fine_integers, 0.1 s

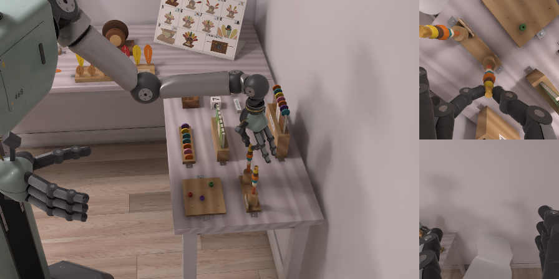R 476 -345 651, 89 43 -18, 44 -90 2, 126, tips 0 -75 145, 23 74 147, 0 74 147, -23 74 147. L 639 389 185, 0 0 -100, -92 39 0, 6, tips 0 12 144, 23 -88 141, 0 -11 146, -23 -78 145. Base. Camera 899 -936 1334, -22 73 -64, 95 31 3
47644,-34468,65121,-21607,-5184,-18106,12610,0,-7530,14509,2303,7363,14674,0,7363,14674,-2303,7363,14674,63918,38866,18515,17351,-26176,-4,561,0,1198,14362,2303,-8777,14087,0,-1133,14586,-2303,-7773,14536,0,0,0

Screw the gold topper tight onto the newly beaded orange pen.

47635,-34481,65120,-21604,-5194,-18118,12610,0,-7528,14510,2303,7360,14675,0,7360,14675,-2303,7360,14675,63823,38975,18531,16059,-26982,-26,0,0,-1207,13058,2303,-8837,14071,0,2808,11845,-2303,-7735,14553,8,-6,-3
